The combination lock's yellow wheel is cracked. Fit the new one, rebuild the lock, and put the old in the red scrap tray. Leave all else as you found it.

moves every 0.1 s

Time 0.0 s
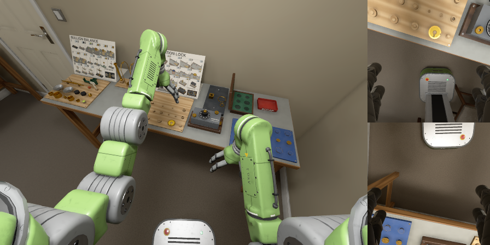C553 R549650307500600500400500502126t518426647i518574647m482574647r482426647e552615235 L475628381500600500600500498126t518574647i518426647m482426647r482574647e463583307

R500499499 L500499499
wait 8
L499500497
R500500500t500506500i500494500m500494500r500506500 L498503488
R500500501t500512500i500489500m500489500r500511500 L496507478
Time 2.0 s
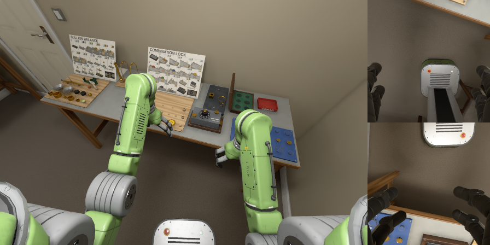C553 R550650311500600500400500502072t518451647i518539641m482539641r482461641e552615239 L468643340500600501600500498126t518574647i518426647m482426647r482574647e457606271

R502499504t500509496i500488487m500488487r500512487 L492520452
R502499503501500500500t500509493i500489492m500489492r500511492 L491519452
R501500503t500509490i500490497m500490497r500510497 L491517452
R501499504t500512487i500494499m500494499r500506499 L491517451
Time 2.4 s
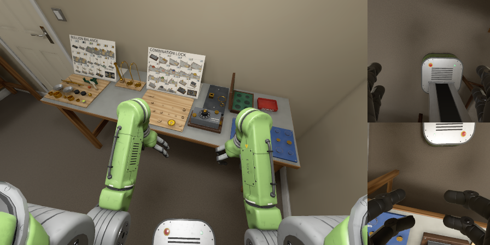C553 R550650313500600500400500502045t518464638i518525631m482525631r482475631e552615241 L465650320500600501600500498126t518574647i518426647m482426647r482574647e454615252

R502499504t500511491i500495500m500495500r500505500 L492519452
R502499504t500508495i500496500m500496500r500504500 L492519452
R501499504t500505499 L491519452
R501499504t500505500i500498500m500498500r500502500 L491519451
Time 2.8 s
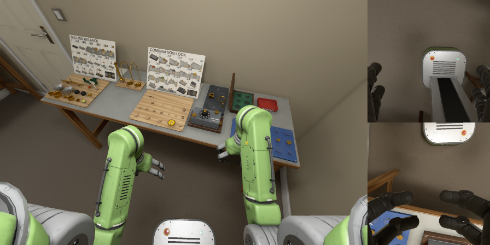C553 R551650316500600500400500502030t518475631i518521631m482521631r482479631e552615244 L461658300500600501600500498126t518574647i518426647m482426647r482574647e451621231

R502500504 L492519451
R502499504t500505499i500495498m500495498r500505498 L492519452
R502499504t500502500i500499500m500499500r500501500 L491519452
R502499504t500501499i500497499m500497499r500503499e500499502 L492518453e495505451
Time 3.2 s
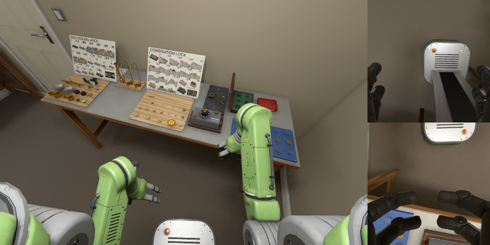C553 R552650317500600500400500502023t518479630i518518630m482518630r482482630e552615246 L458665282500600501600500498126t518574647i518426647m482426647r482574647e448625209

R501500503t500501501i500502501m500502501r500498501 L494514462e496505461
R500500502 L495510473
R500500502 L497506485
hold
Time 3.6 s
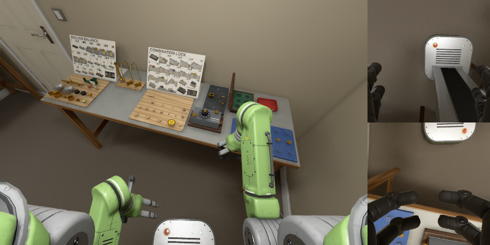C553 R552649319500600500400500502024t518480631i518520631m482520631r482480631e552615247 L456669270500600500600500498126t518574647i518426647m482426647r482574647e448625196

hold
hold
hold
hold
R500499499
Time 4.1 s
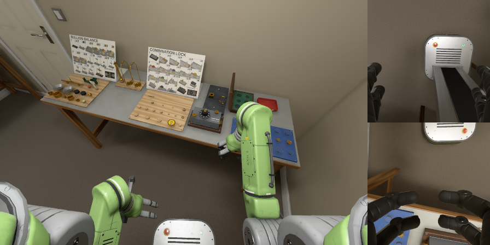C553 R552649319500600500400500502024t518480631i518520631m482520631r482480631e552615247 L456669270500600500600500498126t518574647i518426647m482426647r482574647e447625196

hold
hold
hold
B502501499
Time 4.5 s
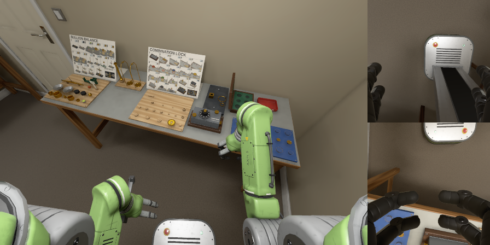C553 R552649319500600500400500502024t518480631i518520631m482520631r482480631e552615247 L456669270500600500600500498126t518574647i518426647m482426647r482574647e447625196

B507504497
R500500500 B514509494
B522514491
B530519489
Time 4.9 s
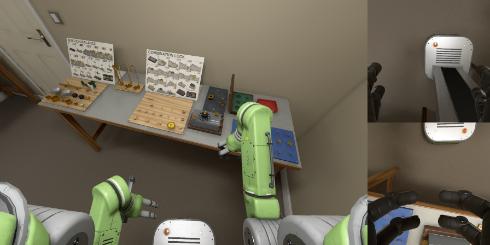C553 R552649319499600501400499502024t518480631i518520631m482520631r482480631e551615247 L456669271500600500600500498126t518574647i518426647m482426647r482574647e447625196

B537523486
B543526483
B548529481
B552532480
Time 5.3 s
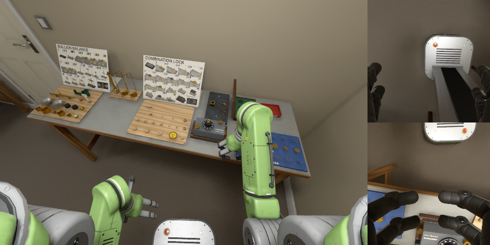C553 R552649319500600501400500502024t518480631i518520631m482520631r482480631e553615245 L456669270500600500600500498126t518574647i518426647m482426647r482574647e449625193

B556534479
B559535478
B560536477
B559536476
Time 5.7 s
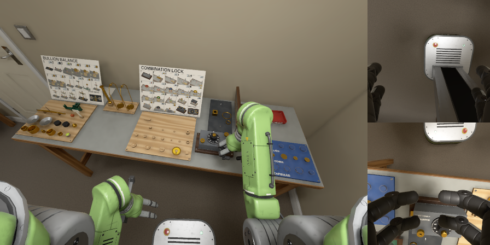C553 R552649319500600500400500502024t518480631i518520631m482520631r482480631e554615244 L456669270500600500600500498126t518574647i518426647m482426647r482574647e450625193

B559535477
B557534478
B554533479
B550531480
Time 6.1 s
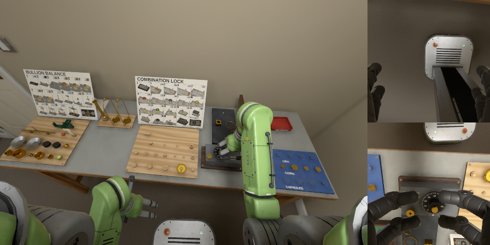C553 R552649318500600500400500502024t518480631i518520631m482520631r482480631e554615244 L456669270500600500600500498126t518574647i518426647m482426647r482574647e450625192

B545528482
B540524485
B534521487
B526516490
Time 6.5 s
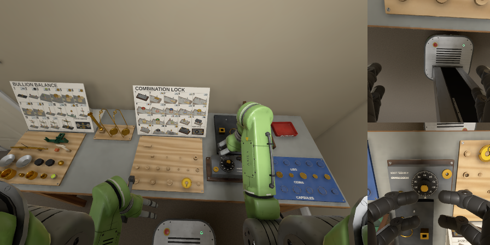C553 R553649318500600500400500502024t518480631i518520631m482520631r482480631e553615244 L456669270500600500600500498126t518574647i518426647m482426647r482574647e449625193

B519512492
B511507496
hold
hold
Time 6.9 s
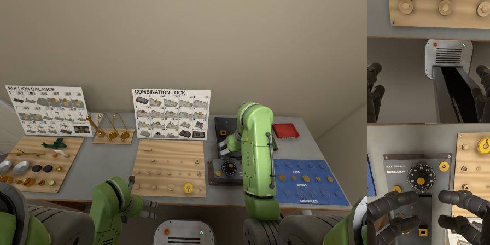C553 R553649318500600500400500502024t518480631i518520631m482520631r482480631e552615246 L456669270500600500600500498126t518574647i518426647m482426647r482574647e448625195

hold
hold
hold
hold
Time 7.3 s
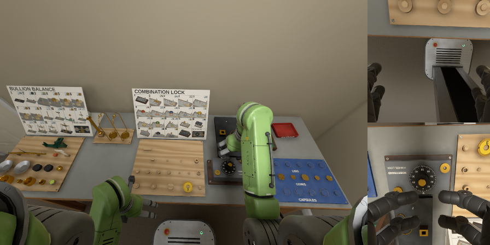C553 R552649319500600500400500502024t518480631i518520631m482520631r482480631e552615247 L456669270500600500600500498126t518574647i518426647m482426647r482574647e447625196

R507515508
R515530513499501500500
R512534510e501521508
R505531504e500516498 Le500500500
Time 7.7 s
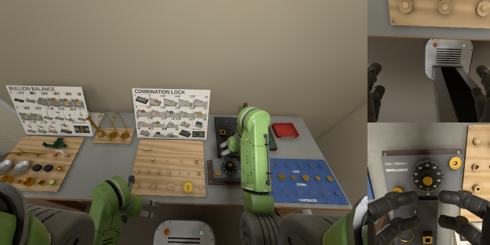C553 R556659322500600499400500503024t518480631i518520631m482520631r482480631e552621250 L456669270500600500600500498126t518574647i518426647m482426647r482574647e448625196

R501524500e500511494
R500517499
R499509499
hold
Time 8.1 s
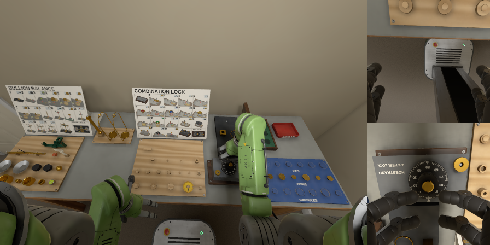C553 R556666322500600499400500503024t518480631i518520631m482520631r482480631e552624249 L456668270500600500600500498126t518574647i518426647m482426647r482574647e447624196

hold
hold
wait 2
R500505498501500499500 Le500494499
R501511498
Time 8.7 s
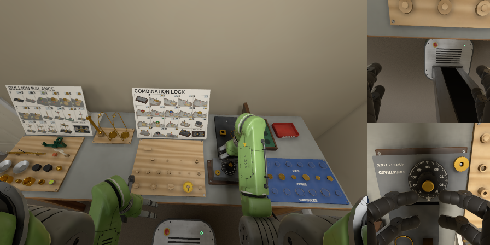C553 R556666322500600500400500503024t518480631i518520631m482520631r482480631e552625248 L456668270500600500600500498126t518574647i518426647m482426647r482574647e447623196

R501516498
R500518499
R500515500
R500510500
